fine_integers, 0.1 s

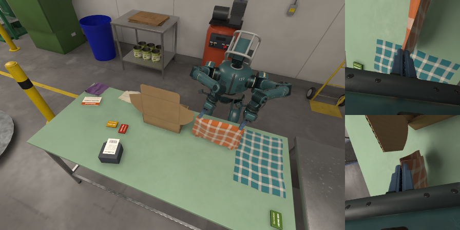R 617 -145 1060, 33 -32 -89, -94 1 -35, 3. L 616 107 1056, 34 -14 -93, -94 1 -34, 2. Base. Camera 1365 -72 1857, -64 -22 -74, -35 94 2
61666,-14545,105954,-20711,22129,-7345,255,61590,10667,105629,-20489,21238,-5114,247,0,0,0

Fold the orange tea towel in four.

61205,-14603,104024,-20711,22129,-7360,0,61222,10663,103898,-20484,21234,-5112,0,-2,-14,0
